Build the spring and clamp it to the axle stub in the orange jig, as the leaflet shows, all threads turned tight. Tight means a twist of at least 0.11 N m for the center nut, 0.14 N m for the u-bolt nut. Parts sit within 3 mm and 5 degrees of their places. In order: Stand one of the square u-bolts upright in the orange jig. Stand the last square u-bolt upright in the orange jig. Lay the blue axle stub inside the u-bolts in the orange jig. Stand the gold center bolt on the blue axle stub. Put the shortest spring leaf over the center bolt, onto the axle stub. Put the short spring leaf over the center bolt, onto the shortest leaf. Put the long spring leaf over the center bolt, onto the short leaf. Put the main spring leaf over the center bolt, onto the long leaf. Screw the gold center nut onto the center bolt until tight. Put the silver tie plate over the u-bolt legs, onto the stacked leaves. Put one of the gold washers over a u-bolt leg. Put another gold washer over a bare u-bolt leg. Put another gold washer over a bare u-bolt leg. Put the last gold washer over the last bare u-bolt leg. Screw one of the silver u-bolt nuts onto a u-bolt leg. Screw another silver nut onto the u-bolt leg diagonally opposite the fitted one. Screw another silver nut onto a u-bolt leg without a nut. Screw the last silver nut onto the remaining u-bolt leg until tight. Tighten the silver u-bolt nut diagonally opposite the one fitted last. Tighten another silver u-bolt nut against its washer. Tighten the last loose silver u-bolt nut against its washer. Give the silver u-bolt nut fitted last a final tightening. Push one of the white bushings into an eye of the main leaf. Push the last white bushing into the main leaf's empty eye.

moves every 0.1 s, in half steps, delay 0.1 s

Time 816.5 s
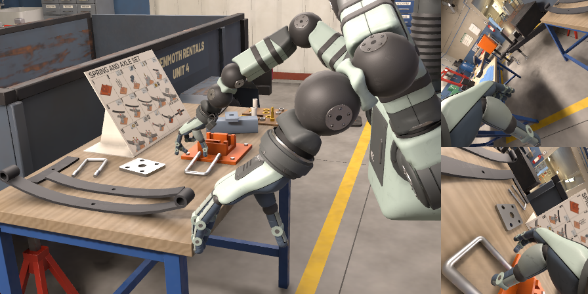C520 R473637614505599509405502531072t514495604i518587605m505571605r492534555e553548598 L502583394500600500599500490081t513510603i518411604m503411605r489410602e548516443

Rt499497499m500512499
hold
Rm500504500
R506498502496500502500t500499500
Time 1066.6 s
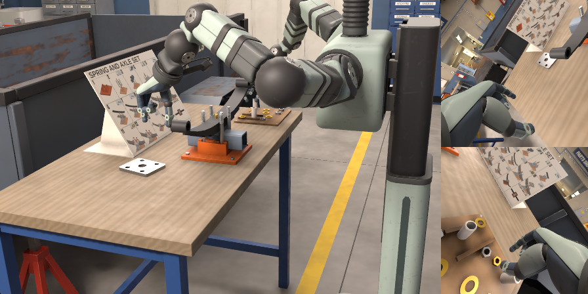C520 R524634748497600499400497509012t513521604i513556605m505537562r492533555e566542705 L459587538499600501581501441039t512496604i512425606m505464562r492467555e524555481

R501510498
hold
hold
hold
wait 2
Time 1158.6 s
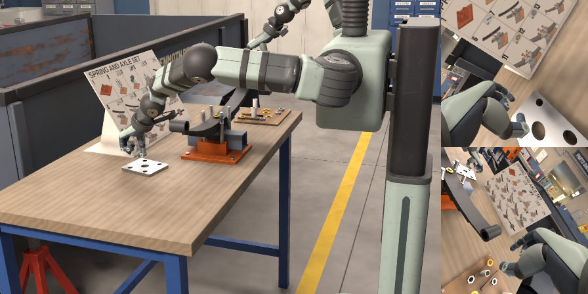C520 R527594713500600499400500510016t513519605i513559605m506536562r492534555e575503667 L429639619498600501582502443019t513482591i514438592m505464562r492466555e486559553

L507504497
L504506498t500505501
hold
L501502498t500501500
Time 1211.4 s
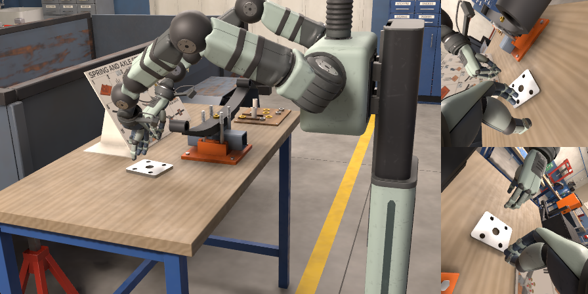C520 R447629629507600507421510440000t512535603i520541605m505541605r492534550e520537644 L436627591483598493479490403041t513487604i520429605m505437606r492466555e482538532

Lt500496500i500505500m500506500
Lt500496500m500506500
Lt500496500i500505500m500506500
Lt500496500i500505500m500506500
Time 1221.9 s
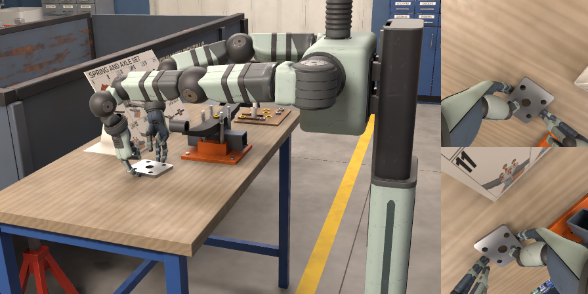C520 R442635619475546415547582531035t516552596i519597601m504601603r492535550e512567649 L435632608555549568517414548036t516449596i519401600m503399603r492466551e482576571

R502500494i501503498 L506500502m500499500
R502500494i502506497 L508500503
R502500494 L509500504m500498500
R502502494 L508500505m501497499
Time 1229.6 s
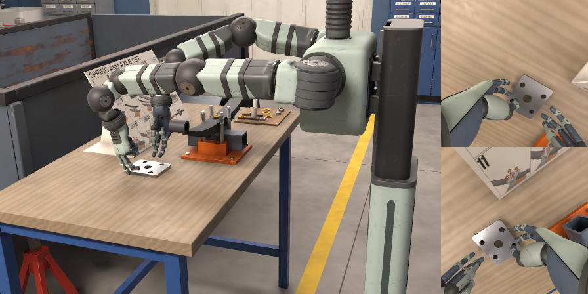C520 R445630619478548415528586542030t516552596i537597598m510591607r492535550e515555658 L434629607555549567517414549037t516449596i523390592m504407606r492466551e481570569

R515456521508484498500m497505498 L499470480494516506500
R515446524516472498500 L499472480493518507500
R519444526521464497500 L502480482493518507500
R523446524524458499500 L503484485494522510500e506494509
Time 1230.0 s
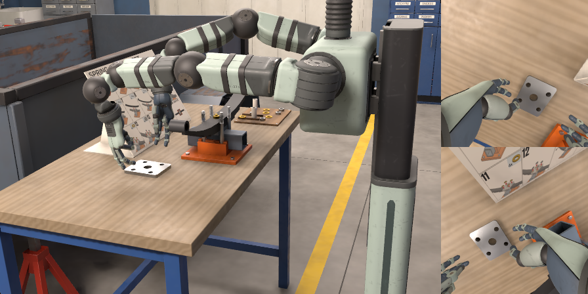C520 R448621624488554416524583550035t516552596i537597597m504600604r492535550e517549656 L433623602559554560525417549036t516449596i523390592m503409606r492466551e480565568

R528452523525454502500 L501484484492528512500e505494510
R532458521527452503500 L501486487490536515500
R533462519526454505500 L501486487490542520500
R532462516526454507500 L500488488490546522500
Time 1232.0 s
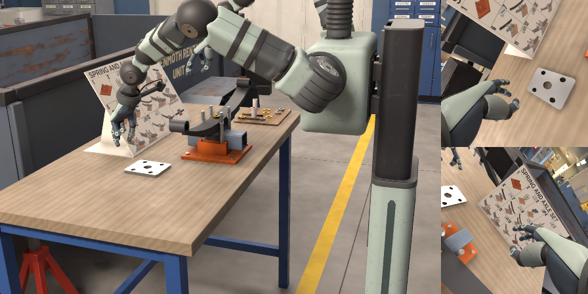C520 R487590672514599498406514532035t516552596i537597597m504600604r492535550e565501653 L433618596519597483572475436036t516449596i523390592m503409606r492466551e485532543

R554512568500488507500e527502525 L510500514511538505500e490516479
R546508561501490506500e504498493 L509502513511534505500
R552506564501488506500e500500496 L509506513515536503500
R562508578500484507500e508506522 L511512516519540503500
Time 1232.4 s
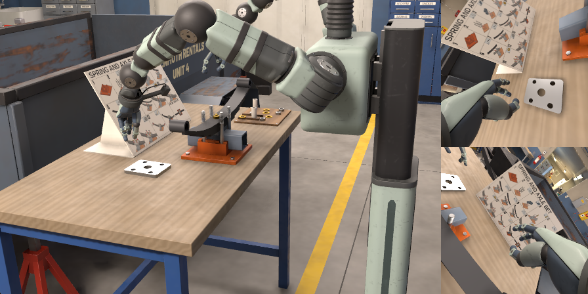C520 R498592688508600499403508523035t516552596i537597597m504600604r492535550e572501660 L434618600509599486549484415036t516449596i523390592m503409606r492466551e484535538

R565510580499484509500e504510534 L515518521524540503500
R558510573500486507500e497510531 L517524525529536502500
R542508553501490506500e493510526 L516530522532532499500
R526504533501494503500e494510520 L516532520531530496500
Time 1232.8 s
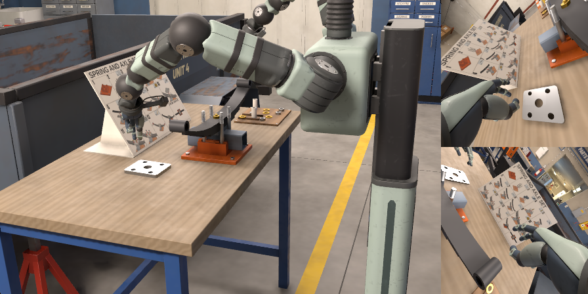C520 R510594703502600499401502512035t516552596i537597597m504600604r492535550e574502665 L437622605505600501523500403036t516449596i523390592m503409606r492466551e481541533

R515500517e494506513 L512528518528526497500
Re494502506 L512524515524522496500
R503498499502500501500 L511516512517516496500
L507512507512512496500
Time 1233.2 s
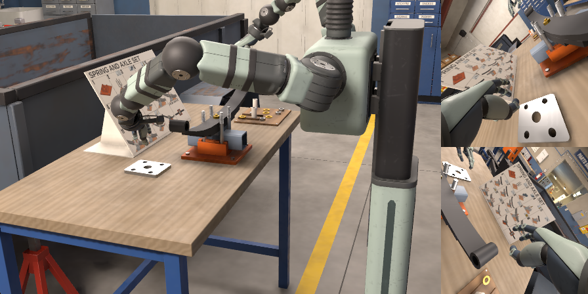C520 R513595709501600499400501509035t516552596i537597597m504600604r492535550e573503667 L439628610509598520503520402036t516449596i523390592m503409606r492466551e477553531

L504504505
L502502501503502499500
hold
hold
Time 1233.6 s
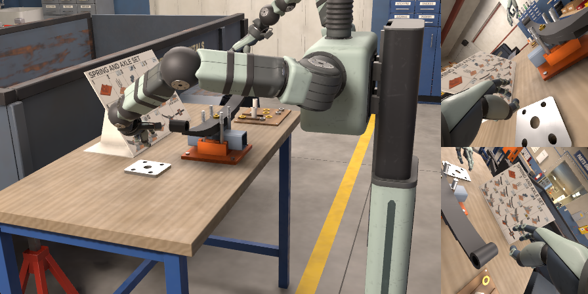C520 R513595708500600500400500509035t516552596i537597597m504600604r492535550e573503667 L440630611512596525498525403036t516449596i523390592m503409606r492466551e476557531

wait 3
L498498499
R501500498
hold
hold
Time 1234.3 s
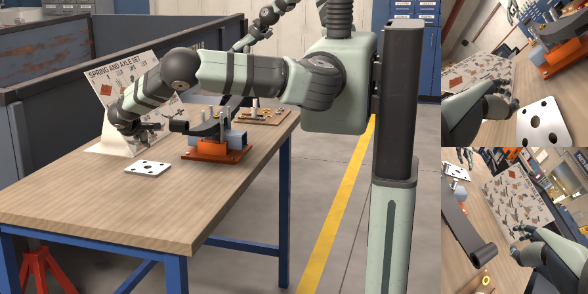C520 R513595708500600500400500509035t516552596i537597597m504600604r492535550e573503667 L440630611512596525498525403036t516449596i523390592m503409606r492466551e476558531

hold
Lt503499499i500499499
Lt517494497i500497497m500493499r500501505
Lt528486489i499494495m500485496r499498527
Lt530478480i499491491m500469485r496468548
Lt519472472i499493493m501471482r494422534
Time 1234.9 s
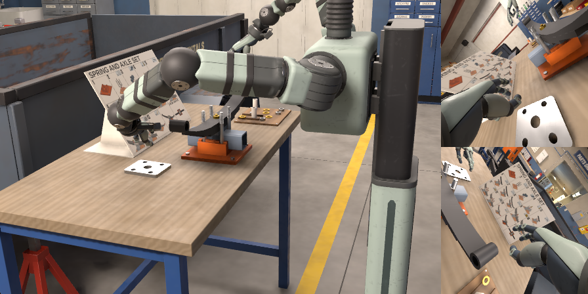C520 R513595708500600500400501509035t516552596i537597597m504600604r492535550e573503667 L440630611512596525498525403037t531444594i523388589m503402605r492468558e476558531

Lt503474473i500495494r495417509
Lt498484483m500490491
Lt496494494i499502502m500497497
Lt500506504i495517515m499513510r500502501
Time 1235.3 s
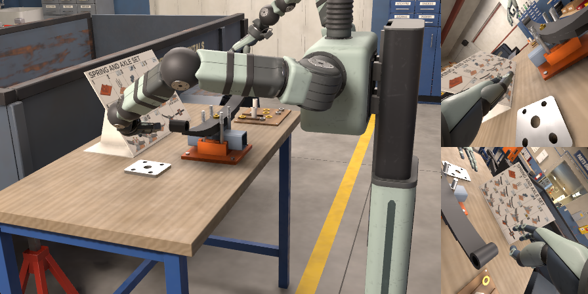C520 R513595708500600500400500509035t516552596i537597597m504600604r492535550e573503667 L440630611512596525498525403025t549415564i522380582m504373588r486387590e476558531

Lt496519511i491544526m499559517r502541514
Lt487531511i493570521m501585491r504575497
Lt476539502i497563509m502574468r505573469
Lt476533496m503538462r505545458
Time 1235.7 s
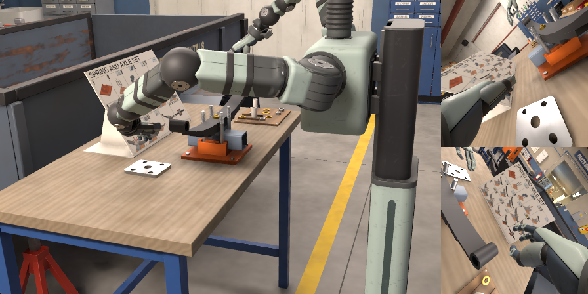C520 R513595708500600500400500509035t516552596i537597597m504600604r492535550e573503667 L440630611512596525498525403000t543429573i514417606m502426604r487422601e476558531

Lt483521496i501516497
Lt492509497i500505499
Lt496503497i500504499m500500495r500501495
L501506498t498502498i500501500r500500496
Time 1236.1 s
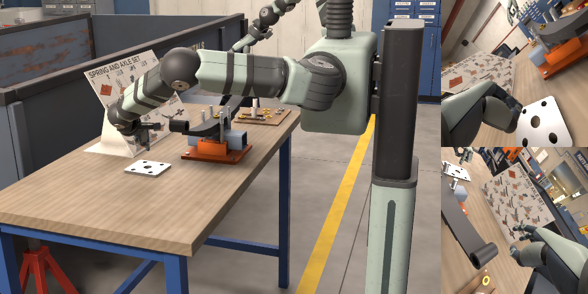C520 R513595708500600500400500509035t516552596i537597597m504600604r492535550e573503667 L440630611512596525498525403000t520460570i514457605m505463566r492466560e476558531

L501522498i500502499
L499536497t499502499
R501498498 L498546496498500499500t499501500
L499544497
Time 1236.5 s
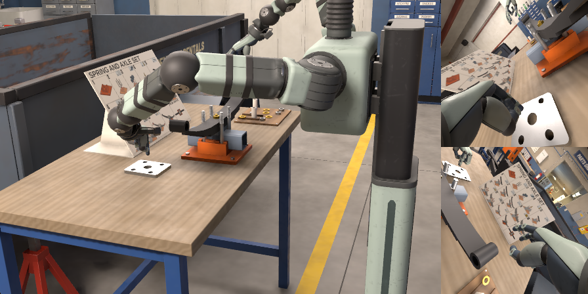C520 R513595708500600500400500509035t516552596i537597597m504600604r492535550e573503667 L439634611512596525498525403000t518462567i515461604m505463562r492466556e475561532

L501536498
L501524498
L502518497
L503512495
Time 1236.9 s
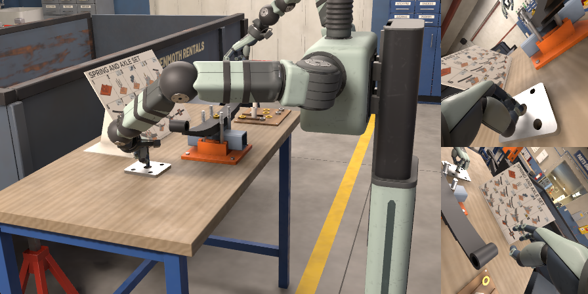C520 R513595708500600500400501509035t516552596i537597597m504600604r492535550e573503667 L439643611513596524498524403000t518463567i515462604m505463562r492466556e475566534

L506504490i500499501
L511500486
L511498483i500499501
L514498478
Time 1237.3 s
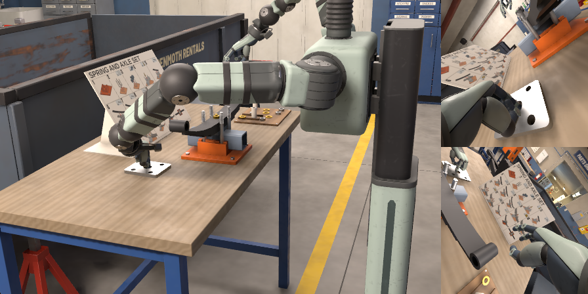C520 R513595708500600500400501509035t516552596i537597597m504600604r492535550e573503667 L439644610513596524498524403000t518463568i514460605m505463562r492466556e475566533

L518498471i500502499
L525500461i500504499
L529498452
L532498447
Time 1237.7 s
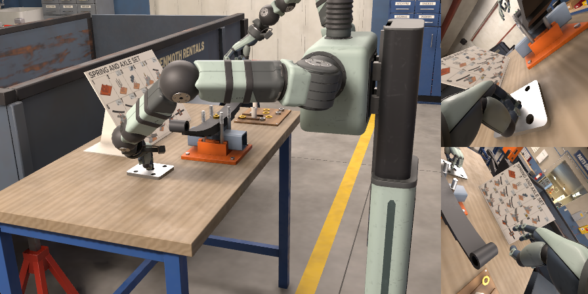C520 R513595709500600500400501509035t516552596i537597597m504600604r492535550e573503667 L442644605513596524498524403000t518463568i514458605m505463562r492466556e476564528

L532498447i501504499
L534500448i501505498
L534500448i501506498
L535498446
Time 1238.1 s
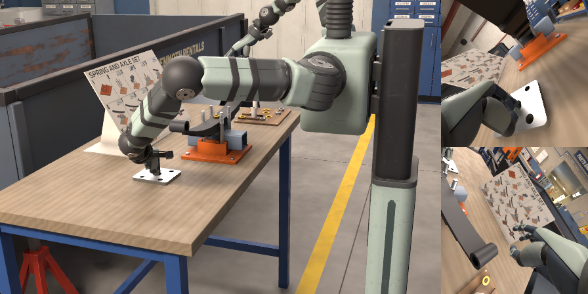C520 R513595708500600500400501509035t516552596i537597597m504600604r492535550e573503667 L449644594513596524499524403000t518463568i514457605m505463562r492466556e478560519

L533498445
L532498447e520494454
L532500447i501506498
L534500448i501506498
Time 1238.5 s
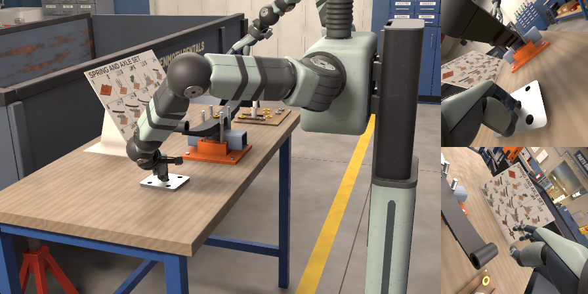C520 R513595708500600500400501509035t516552596i537597597m504600604r492535550e573503667 L456644583513596524499524403000t518463568i514458605m505463562r492466556e482557509

L534498448i501507498
L532498447
L532500447i501506498
L532500450
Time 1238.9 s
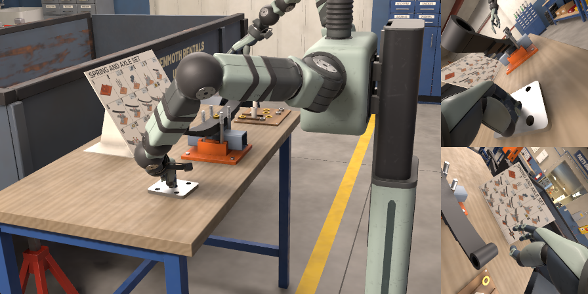C520 R513595708500600500400501509035t516552596i537597597m504600604r492535550e573503667 L462645572513596524499524403000t518463568i514460605m505463562r492466556e488555500

L532498450
L534498448
L532498447
L532498447
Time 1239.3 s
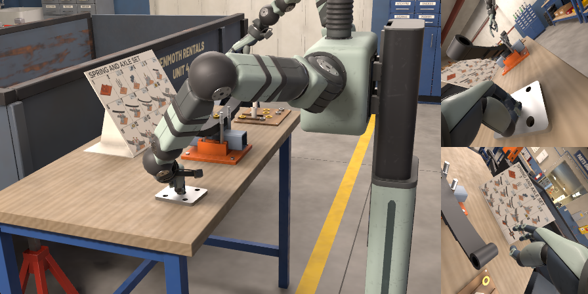C520 R513595708500600500400501509035t516552596i537597597m504600604r492535550e573503667 L468645563513596524499524403000t518463568i515461604m505463562r492466556e494554491

L532498450
L531500451
L530500453
L527498458i501503499e527500480
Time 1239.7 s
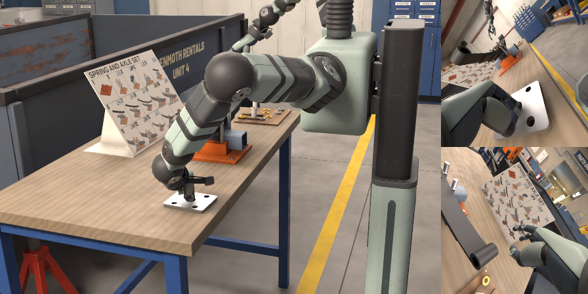C520 R513595708500600500400501509035t516552596i537597597m504600604r492535550e573503667 L475645551513596524499524403000t518463568i515461604m505463562r492466556e502553484

L523498465
L517498473i500503499
L512498481
L509498489
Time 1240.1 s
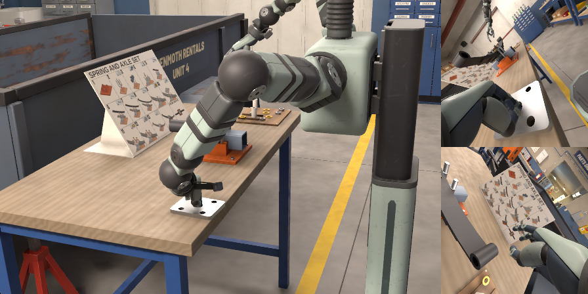C520 R513595708500600500400501509035t516552596i537597597m504600604r492535550e573503667 L480645543513596524499524403000t518463568i515461604m505463562r492466556e508551481

L506498494i500502499
hold
hold
hold
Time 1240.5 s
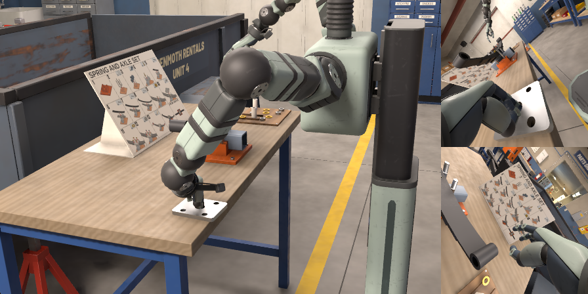C520 R513595708501600500400501509035t516552596i537597597m504600604r492535550e573503667 L481645542513596524499524403000t518463568i515462604m505463562r492466556e508551480

hold
L501500498
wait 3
L510498499
L518498497
L525498495
